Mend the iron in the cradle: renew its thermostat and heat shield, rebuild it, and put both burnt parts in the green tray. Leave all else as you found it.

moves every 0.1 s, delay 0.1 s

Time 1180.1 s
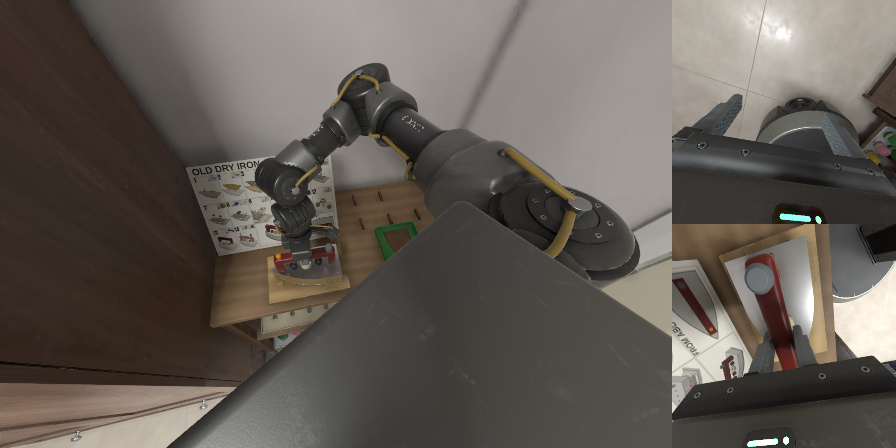C555 R478655328500600501517500401025e517561366 L431763138500600500468500595110e442644181 E460555

R501501498498492500500
R501502500499493500500
R500501501499496500500
R500502502499499500500
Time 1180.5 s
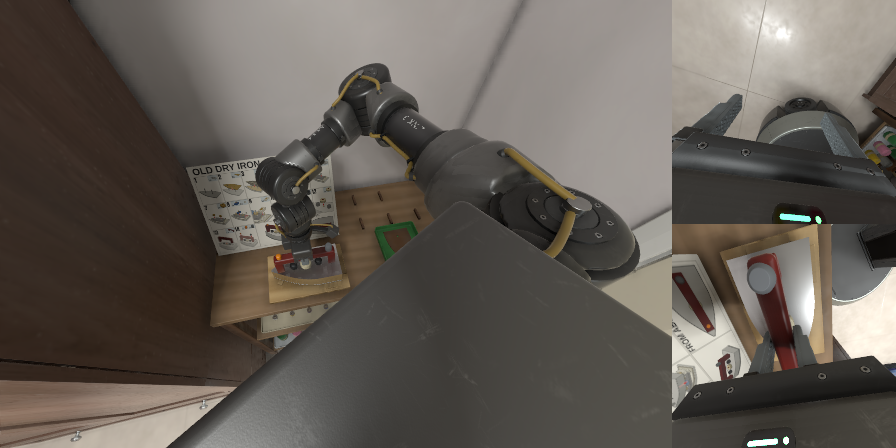C555 R478655329500600500521500402025e517561367 L431763139500600500468500595110e442644182 E460555

R500502502499504500500
R500502502500508500500
R500501501500510500500
hold
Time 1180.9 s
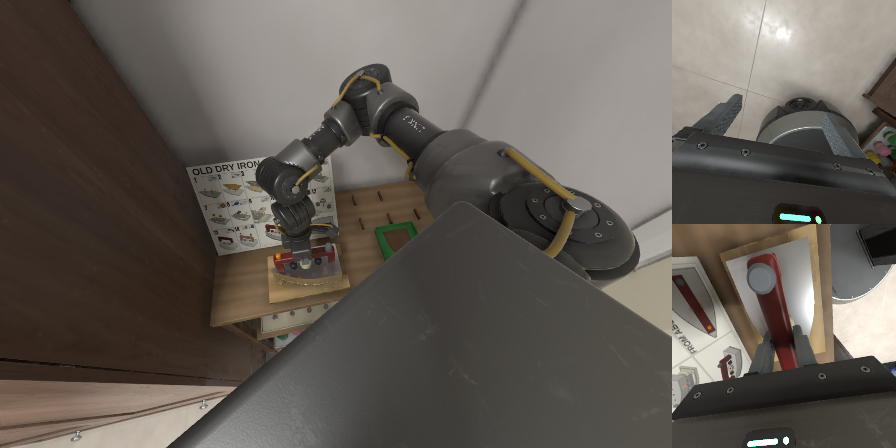C555 R478655329500600500517500402025e517561367 L431763139500600500468500595110e442644182 E460555

R499502499499507500500
R499502498
R499501497
R498501496
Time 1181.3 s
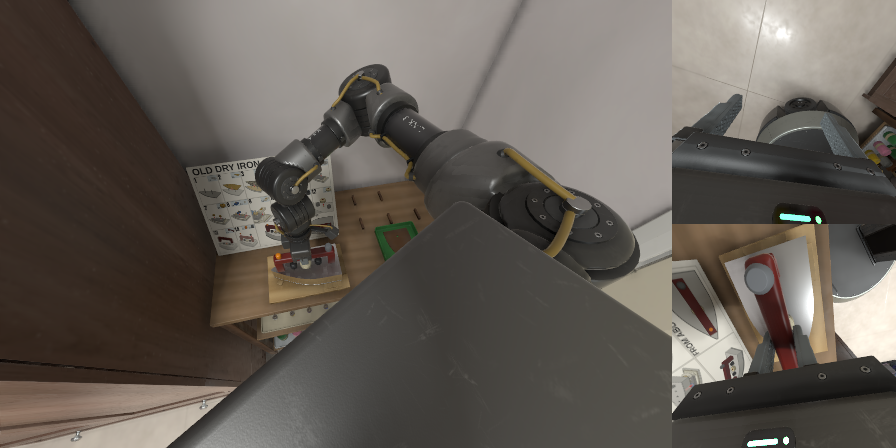C555 R478655329500600500516500401025e517561367 L431763139500600500468500595110e442644182 E460555

R497502496
R497501495
R497501495499502500500
R497501496499497500500
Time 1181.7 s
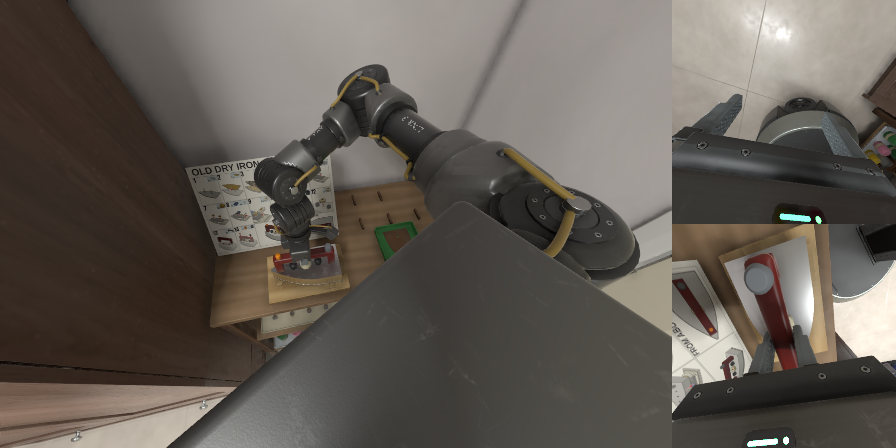C555 R477655328501600500516500401025e516561366 L431763138500600500468500595110e442644182 E460555

R498501498499492500500
R499501499499492500500
R500501501
R501501502499498500500
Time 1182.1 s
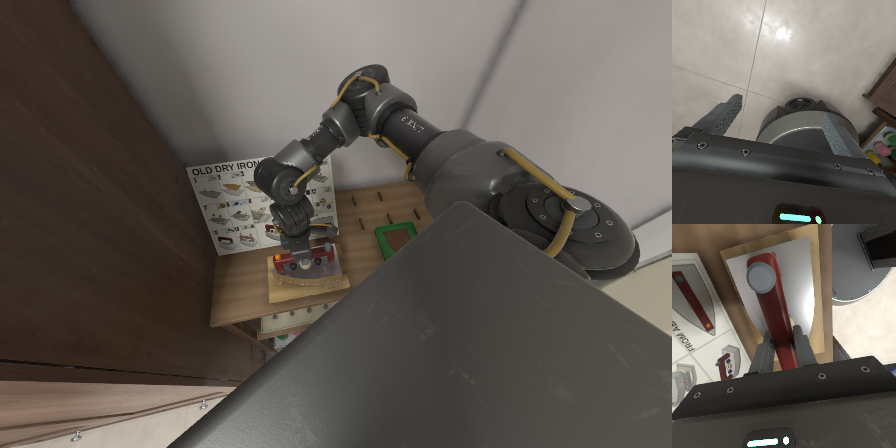C555 R478655329501600500521499402025e517562367 L431763139500600500468500595110e442644182 E460555

R502501502499502500500
R502501502500507500500
R501502501500509500500
R501502500499508500500
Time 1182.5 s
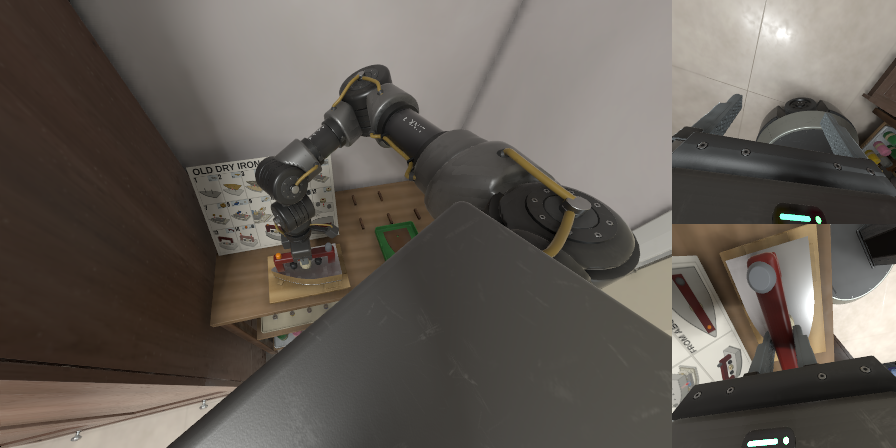C555 R478655329500600500518499402025e518562367 L431763139500600500468500595110e442644182 E460555

R500502500
R499501500
R498501500
R497502500
R496501500
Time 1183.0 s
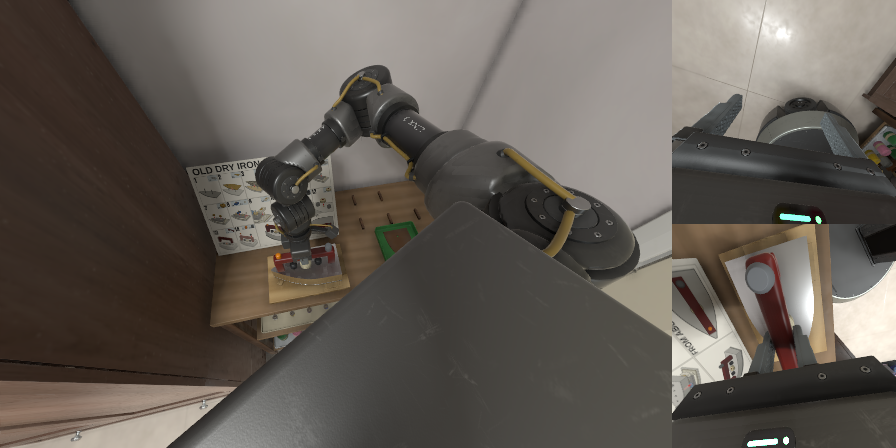C555 R478655329500600499517499401025e517562367 L431763139500600500468500595110e442644182 E460555

R495501501
hold
R494501501
hold
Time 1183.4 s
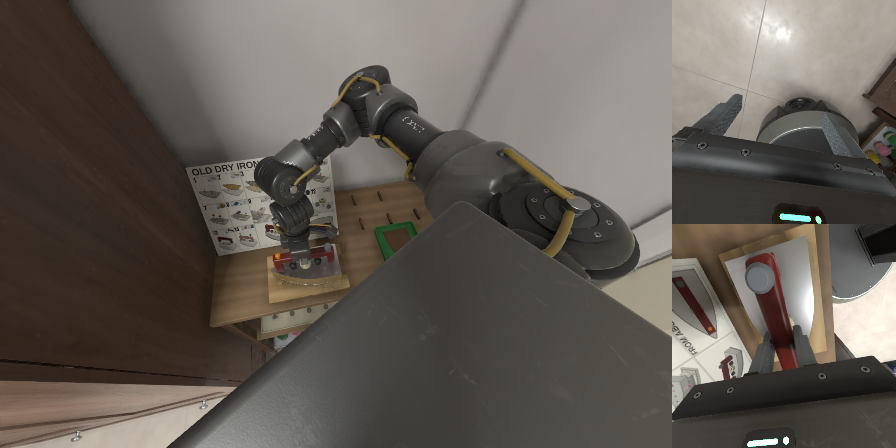C555 R477655329501600499517499401025e517562367 L431763139500600500468500595110e441644182 E460555

hold
R495505501
R495508501
R495511501
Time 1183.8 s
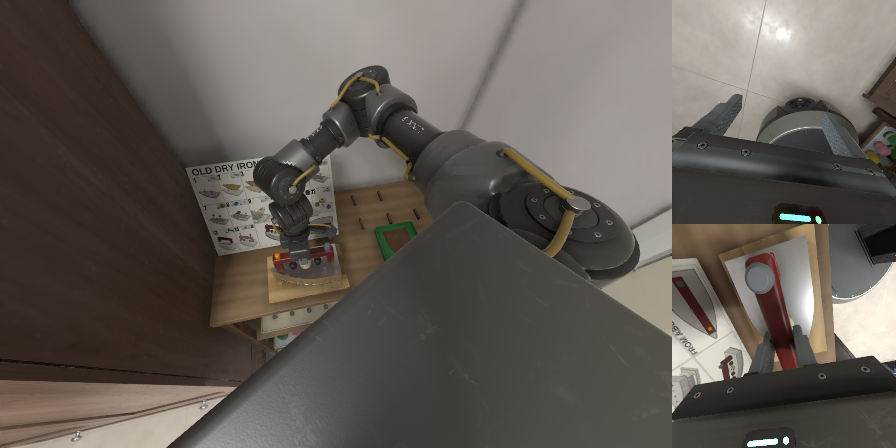C555 R477656329501600499517499401025e516562367 L431763139500600500468499595110e441644182 E460555

R495514501
R495514501
R494513501
R494510501
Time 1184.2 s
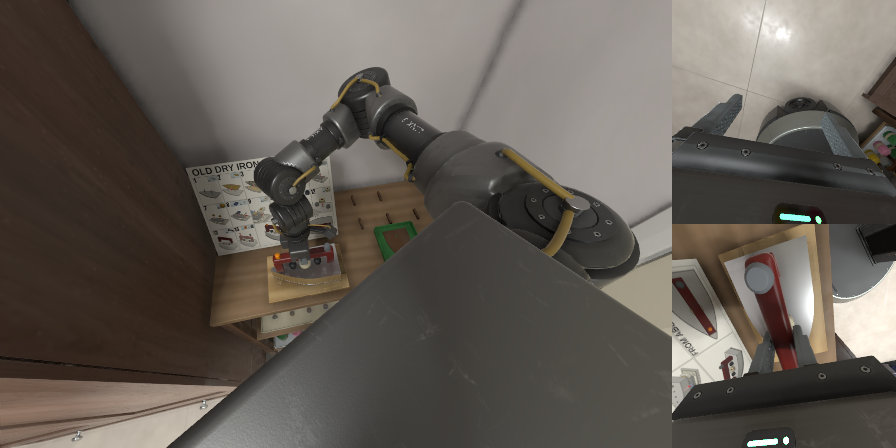C555 R477656330501600500516500401025e516563368 L431763140500600501468499595110e441644183 E460555

R494506501
R494502501e497497499
R494499501e496493499
hold
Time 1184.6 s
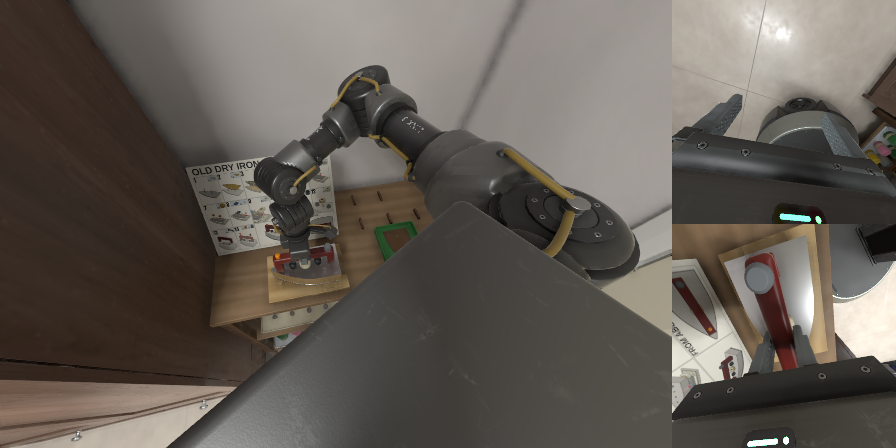C555 R477656329501600500516500401025e516561367 L431763139500600500468500595110e441644182 E460555

R494498501
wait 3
R494497501
hold
hold
R499500500500500500500
hold
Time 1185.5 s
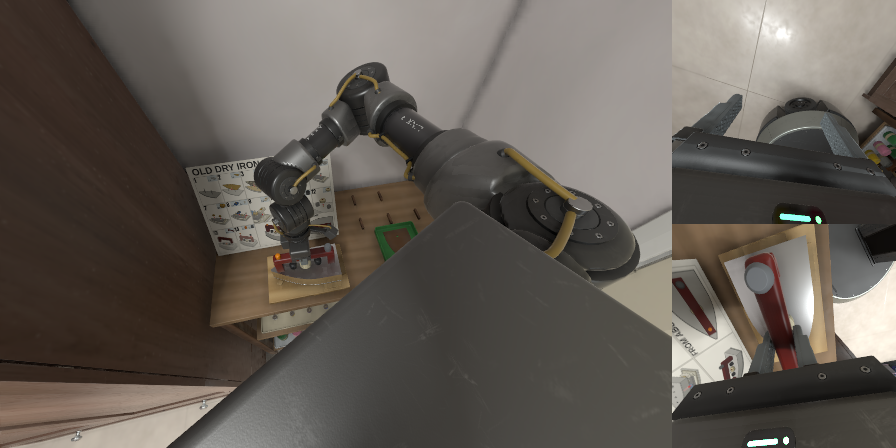C555 R477656329501600499516499401025e516561367 L431763139500600500468500595110e441644182 E460555

hold
hold
R500500500500500500500
hold
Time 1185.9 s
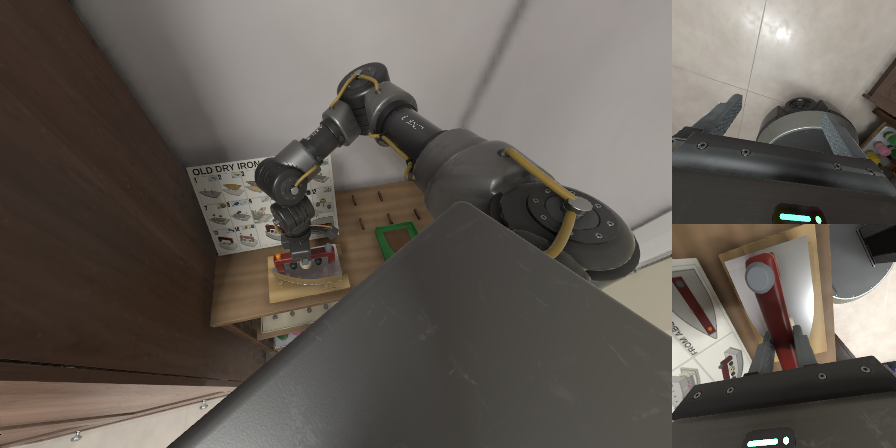C555 R478656329501600500517500401025e516561367 L431763139500600500468500595110e442644182 E460555

hold
hold
R500499500
hold
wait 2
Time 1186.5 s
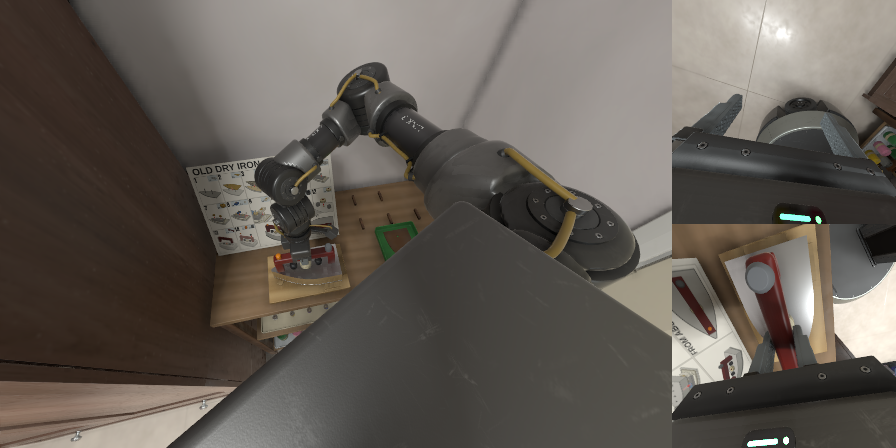C555 R478656329501600500517500401025e517561367 L432763139500600500468500595110e442644182 E460555

R500500500500500500530
hold
hold
hold
hold
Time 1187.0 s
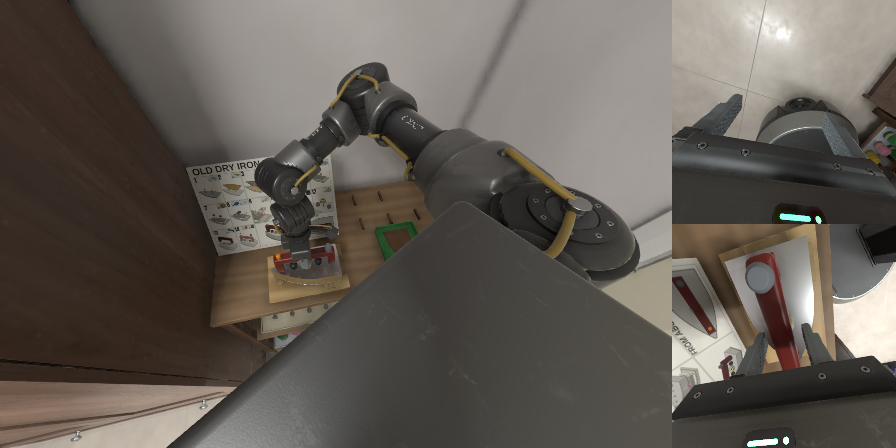C555 R478656329501600500517500401055e516561367 L431763139500600500468500595110e442644182 E460555

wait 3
R498490500499504500500
R495480501499505500500
R495472501e494468500
R497469497500501500540e493464498
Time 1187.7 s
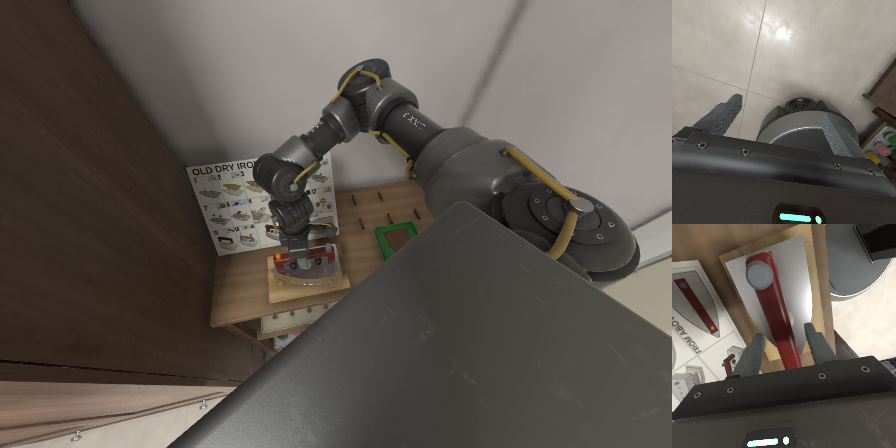C555 R477651329501600499513499401055e516555367 L431763139500600500468500595110e442644182 E460555

R495462485500500500540e486462495
R493458473500500500540e480464490 Le500500500
R490459465500500500540e469457482
R489465462500500500537e466460478
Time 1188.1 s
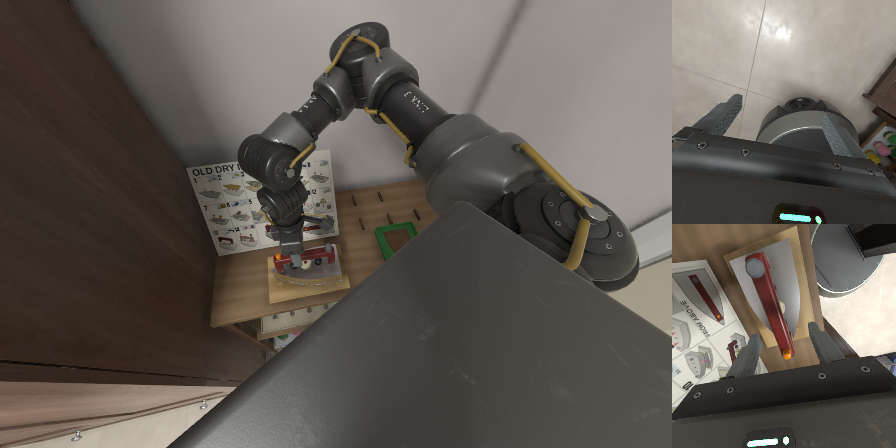C555 R474636322500600499513499401079e508540363 L431763139500600500468500595110e442644182 E460555

R489474464e468470478
R491482468500500500500
R494490476
R496495484
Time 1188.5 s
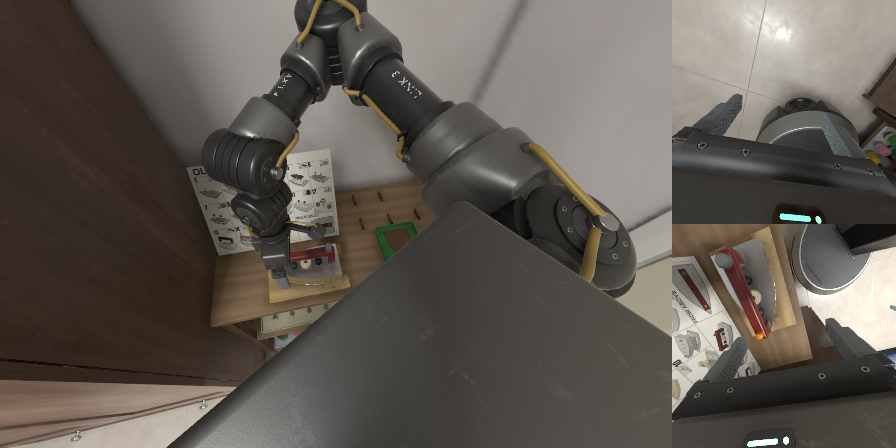C555 R471626309500600500512500401109e497530356 L432763139500600500468500595110e442644182 E460555

R498499492
R499500497
hold
R500500500
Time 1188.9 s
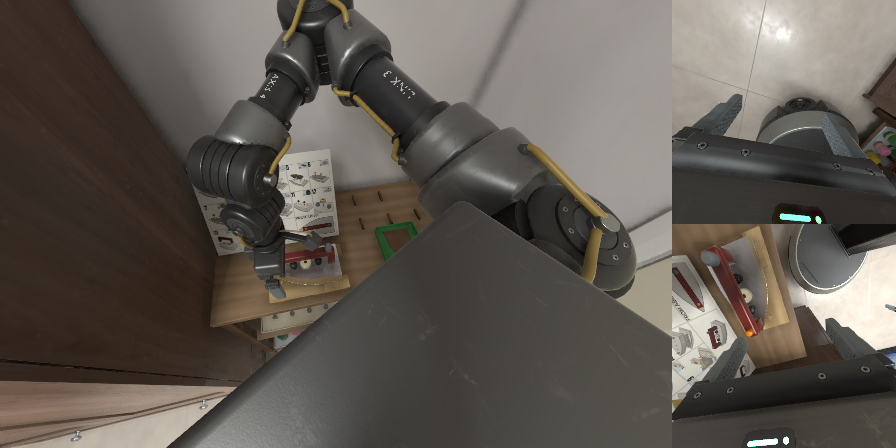C555 R470626306500600500513500401109e495530354 L432763139500600500468500595110e442644182 E460555

hold
hold
hold
hold
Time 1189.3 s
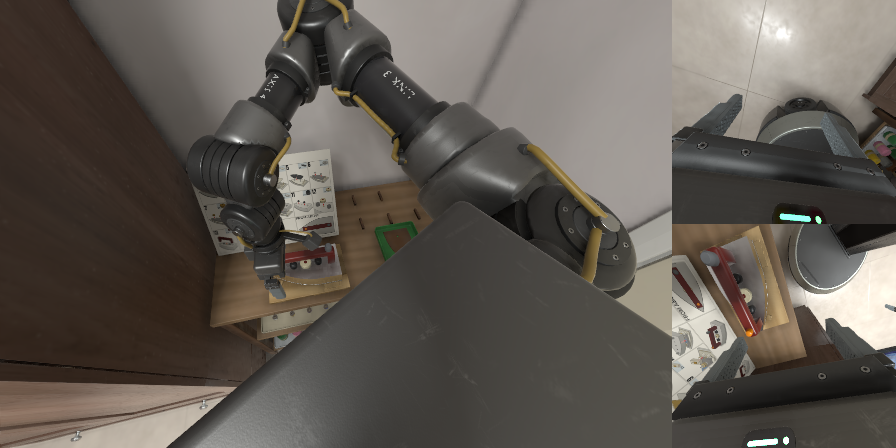C555 R470626306500600499513500401109e495530354 L431763139500600500468500595110e442644182 E460555

hold
hold
hold
hold
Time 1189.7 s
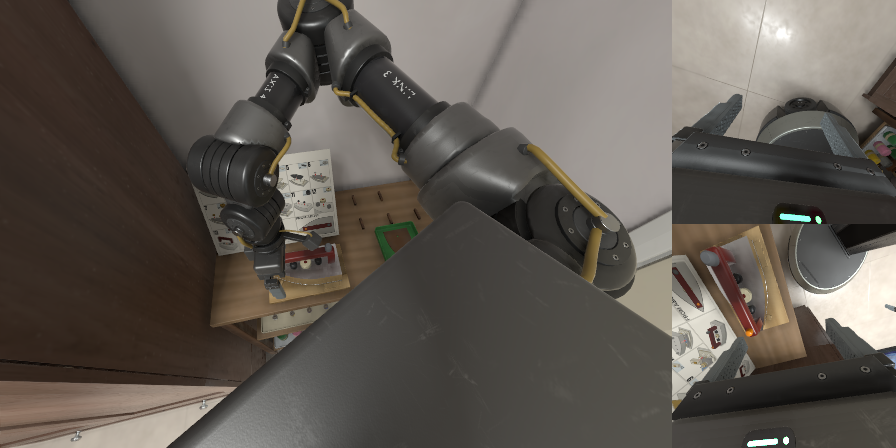C555 R470626306500600499513499401109e495530354 L431763139500600500468500595110e442644182 E460555

done
